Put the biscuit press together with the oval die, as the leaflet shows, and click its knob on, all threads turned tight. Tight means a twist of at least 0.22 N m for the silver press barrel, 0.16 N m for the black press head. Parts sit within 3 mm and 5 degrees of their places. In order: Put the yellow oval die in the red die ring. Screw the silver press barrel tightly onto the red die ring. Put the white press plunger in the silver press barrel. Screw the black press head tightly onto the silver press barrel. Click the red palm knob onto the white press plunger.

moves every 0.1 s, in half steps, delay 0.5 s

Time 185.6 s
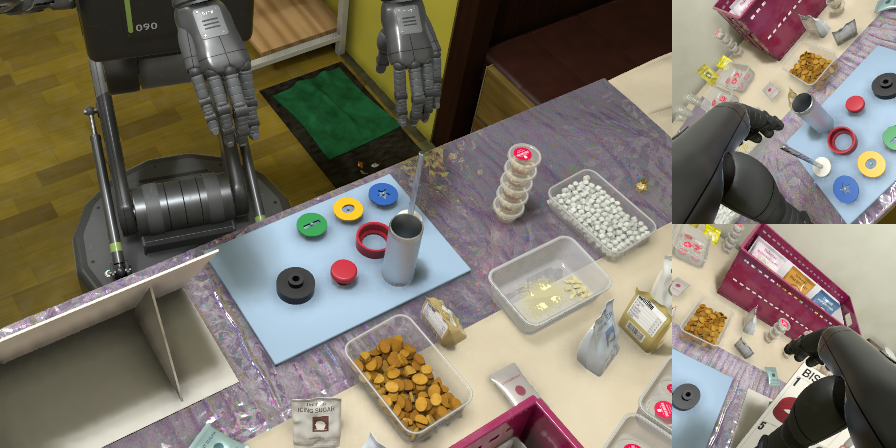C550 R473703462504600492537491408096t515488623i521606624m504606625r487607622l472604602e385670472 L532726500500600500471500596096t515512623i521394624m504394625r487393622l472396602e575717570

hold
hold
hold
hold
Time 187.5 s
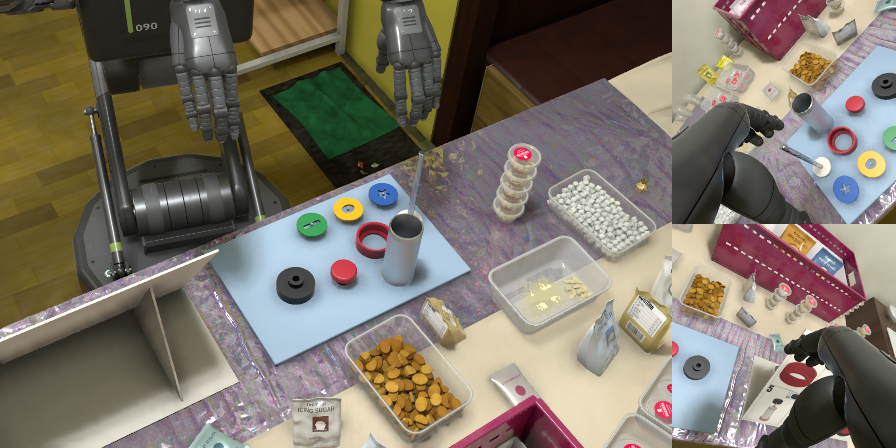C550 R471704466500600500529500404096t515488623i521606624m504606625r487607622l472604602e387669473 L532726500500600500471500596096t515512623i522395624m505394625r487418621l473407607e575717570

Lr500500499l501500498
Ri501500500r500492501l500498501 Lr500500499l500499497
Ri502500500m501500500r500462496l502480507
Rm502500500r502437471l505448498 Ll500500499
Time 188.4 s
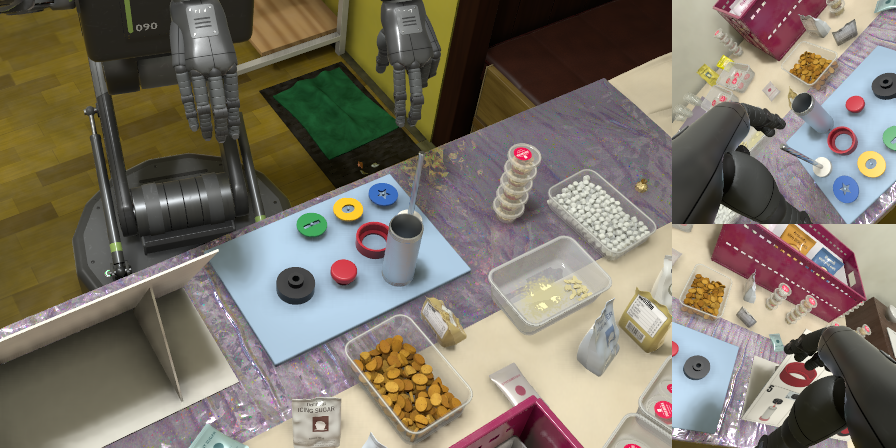C550 R471704466500600500529500404096t515488623i523605624m505606625r487567616l474581609e387669473 L532726500500600500471500596096t515512623i524395624m506394625r490460566l478461560e575717570

R501514506501504494500t500505501i500492501m500494500l500500497e498500500 L492514497500506500500t500495501i500509501m500506500
R511542511500510484500t500511501m500489500r500500499 L483544490500514500500t500489501i500514501m500511500
R519568516500514476500t500508501i500493501 L476574483500524500500t500489501i500514501m500512500
R524582520501516472500t500506500i500496500m500495500 L470592477500530500500t500487500i500510500m500512500
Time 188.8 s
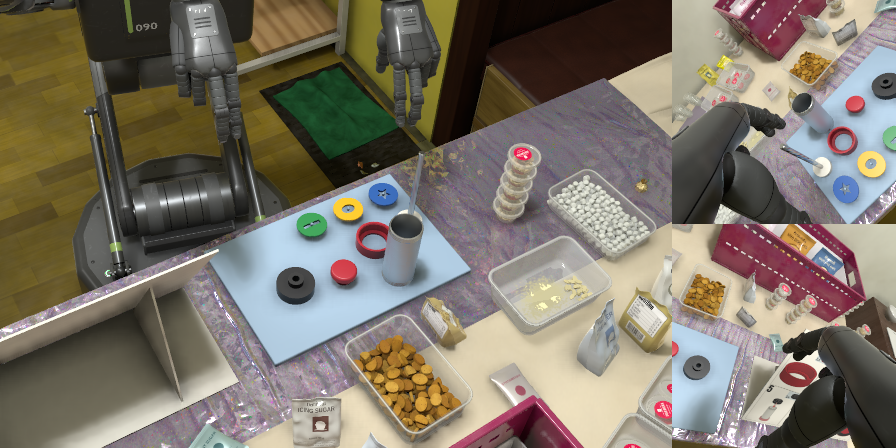C550 R471704466500600500529500404096t515488623i524605624m506606625r490540568l478539563e387669473 L532726500500600500471500596096t515512623i524395624m506394625r490460566l478461560e575717570

R526586523501518470500t500504501 L466598475500532500500t500495500i500504500m500505500
R528588525501518468500t500512501i500494500m500495500r500500498l501501498 L464602474498534500500t500494500i500503500m500505500
R528588523501520468500t499500500i500500499m500499500r501500500l501500500e530544481 L464600476498534500500t500495500m500502500
R528590523501520468500t500497499i500501500r500500501e536546481 L464602476498534500500t500484500i499507500m500507500r500500498l500500498
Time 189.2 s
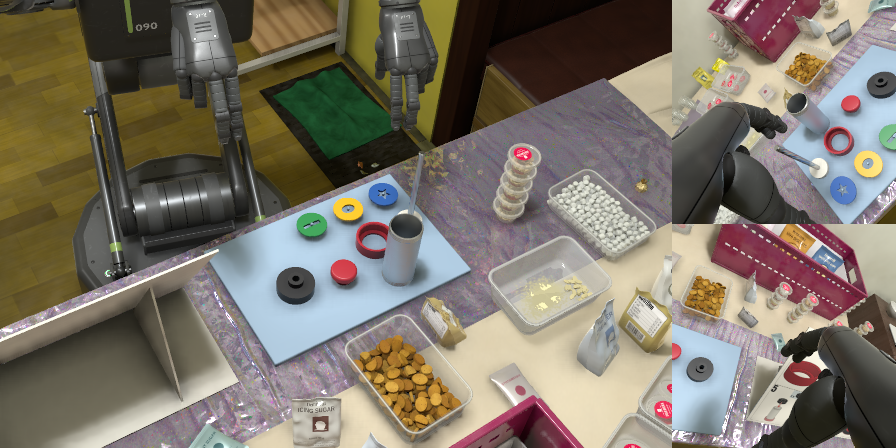C550 R473709467507600500524498403088t515495624i524598625m506599625r490540566l478539560e387671471 L530732498500600500477500597086t515505624i524406626m506402625r490460566l478461560e575719573

R528588523501518468500t500494499r500500501 L470590479498530500500t500499500i500500499m500501500r501500500l501500500e495532493
R528588523501518468500 L479574486500522500500t500502500i500499500m500501500r500500501
R528586525501518468500 L489546493500514500500r500500501l500500501
R528590525501520470500e556600485 L494522499
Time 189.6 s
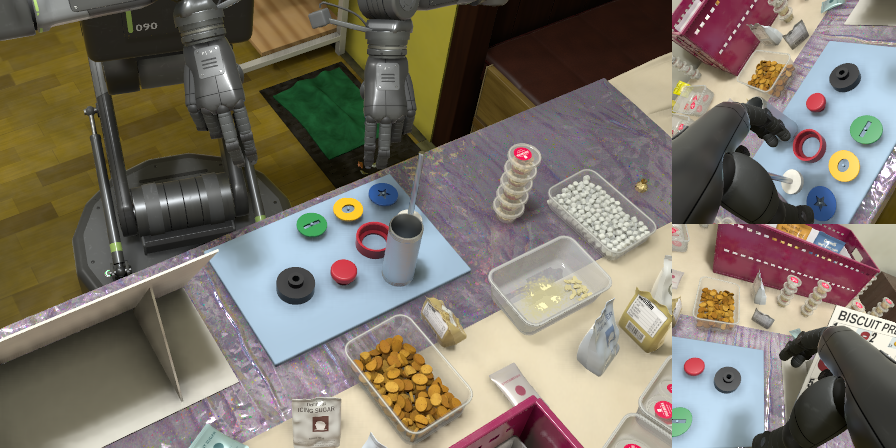C550 R479727471527596499512495401074t515504625i524593626m506594625r490540565l479539558e391680467 L524753493500600500500500600069t515496624i524412626m506410625r490460566l478461560e574725575

R530590525501520470500e552636487 L498502500498502500500
R530590525501520468500e543666496
R524584520501518470500e527662509 L498498502
R517570514499516474500e514632518
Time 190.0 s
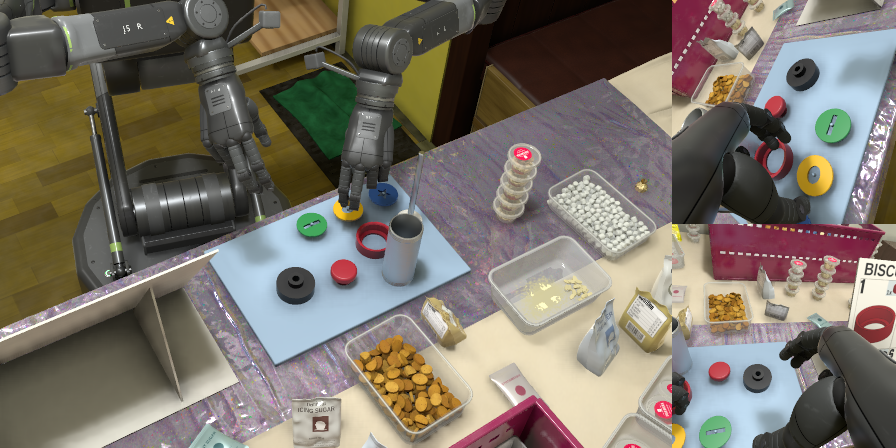C550 R486745476547588494497495400081t515499624i524595625m506595625r490540566l479539559e399692464 L519770489500600501519499598063t515491624i524414625m506413625r490460566l479461560e573731573

R509548509498510482500e504586517
R503524506e501544510
hold
hold
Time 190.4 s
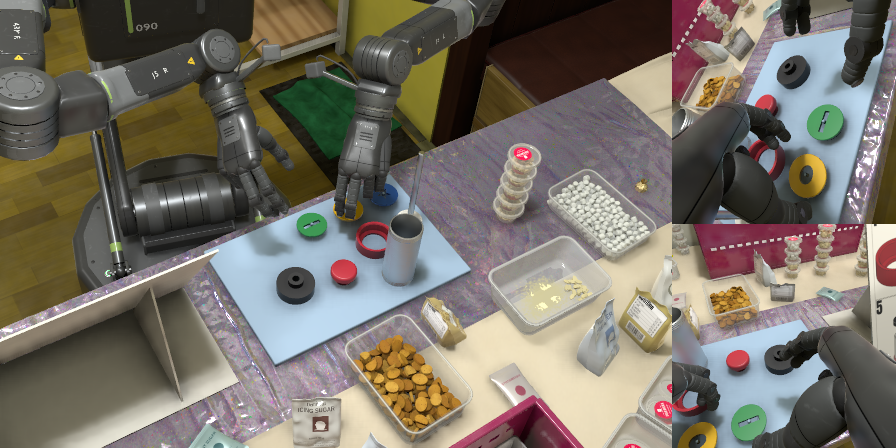C550 R494765481565575487482499402081t515499624i524595625m506595625r490540566l479539559e408722463 L519772489500600500521500598065t515493624i524413626m506413625r490460566l478461560e573731574

hold
hold
hold
L496496500
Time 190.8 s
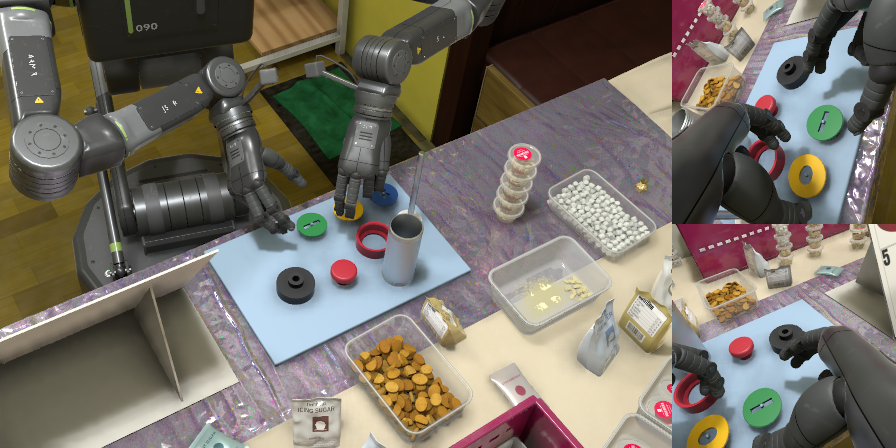C550 R495772482570569484477500403081t515499624i524595625m506595625r490540566l479539559e409733465 L519772489500600500520500598065t515493624i524413626m506413625r490460566l478461560e573731574

L496494500
hold
L498496502
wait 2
L498512502t500497500i500502500m500503500
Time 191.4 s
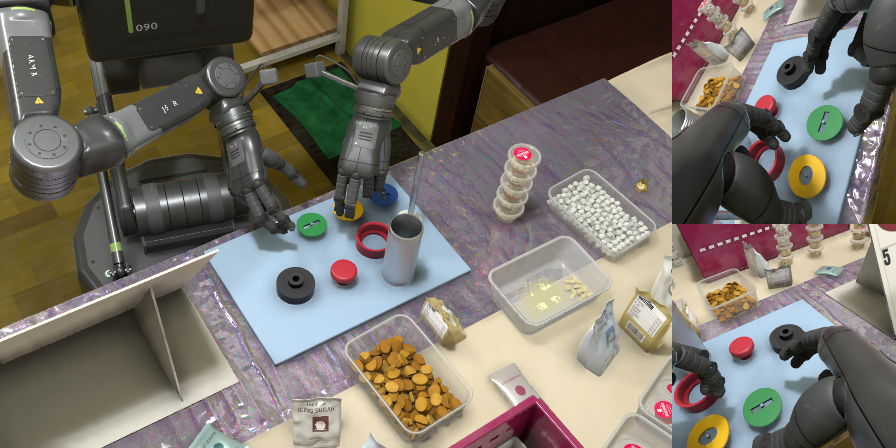C550 R495772482570570484477500403081t515499624i524595625m506595625r490540566l479539559e408733465 L519771489500600500520500598065t515493624i524413626m506413625r490460566l478461560e573731574

L498526502t500495500i500504500m500505500
L498532502t500495500
L498528502i500504500m500504500
L498522500t500492499i500504499m500504499r500500499l501500499
L498516500t500499500i500502500m501501500r500500499l501500500
Lt500493500i500504500m500504500l500500499
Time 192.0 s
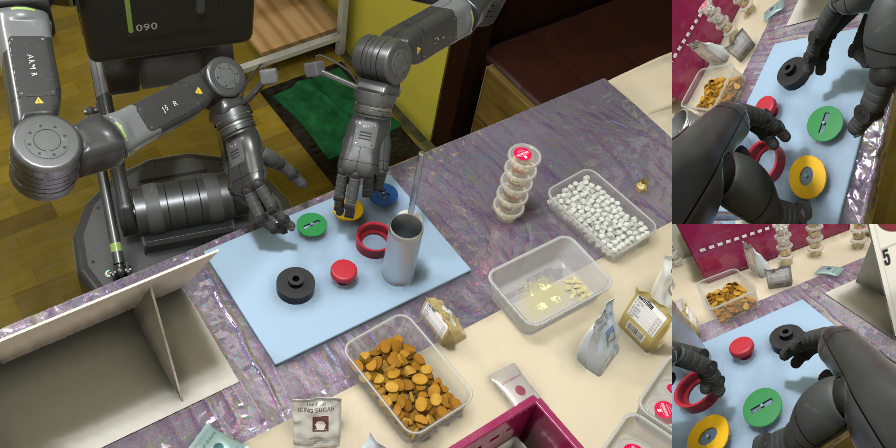C550 R495772482570570484477500403081t515499624i524595625m506595625r490540566l479539559e408733465 L519774489500600500520500598061t515491624i524415626m506416625r490460566l478461560e573732574

L498500502t500503500i500499500m500499500r500500501l500500501
Lm500499500l500500501
Li500498500l501500500
Lt500502500
